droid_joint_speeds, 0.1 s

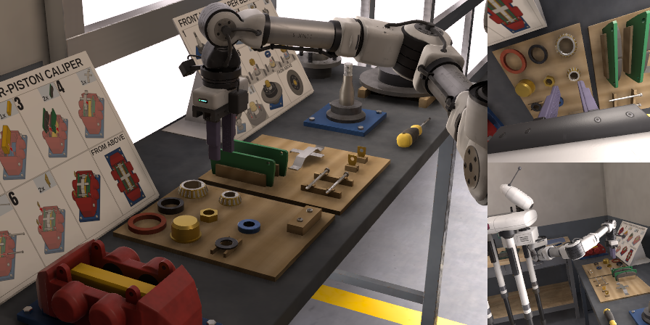R joints 51 99 -79 99 -79 99 -134, 744 -3 996, 0 1 -100, 8 -100 -1, 35. Torso joints 610. Base. Camera -45 1046 1536, 53 -75 -40, -82 -58 0

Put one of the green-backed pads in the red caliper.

[0.26, -0.09, -0.08, -0.31, -0.15, -0.01, -0.59, 0.68, 0.000, 0.000, 0.000, 0.00]
